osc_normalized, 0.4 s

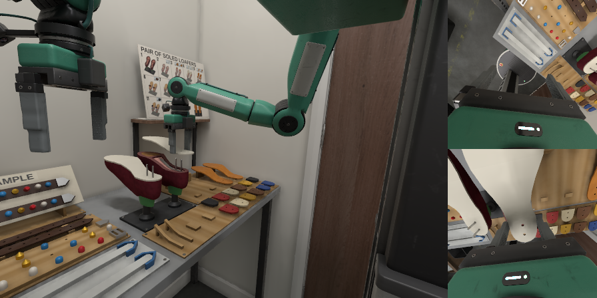R 518 -208 208, 0 0 -100, 2 -100 0, 60. L 340 193 301, 0 0 -100, 50 -86 0, 110. Base. Camera -37 343 353, 55 -82 -18, -83 -56 5

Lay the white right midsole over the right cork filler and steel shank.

[-0.006, 0.133, -0.020, 0.000, 0.000, 0.000, 0.08, 0.000, 0.000, 0.000, 0.000, 0.000, 0.000, -1.00, 0.000, 0.000, 0.000]
